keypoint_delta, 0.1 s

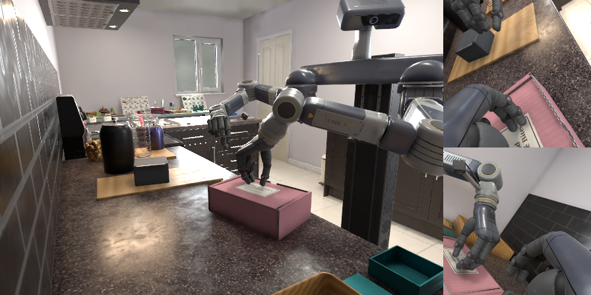R 9 184 893, 5 73 -68, -2 -68 -73, 16, tips 15 31 124, 24 63 126, 6 62 125, -10 40 66, -22 39 59. L 91 258 738, 3 100 -2, 71 -4 -71, 26, tips 15 -27 124, 24 -67 125, 7 -68 126, -10 -40 66, -21 -39 60. Base. Camera 350, 0 22 98, 100 2 0

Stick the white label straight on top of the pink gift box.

R500501499499499499499499499t500500500i500500500m500499500r500500500l500500499 L500510498496499504502499498t499500500i500500500m500501500r500500499l500500500 B500500500
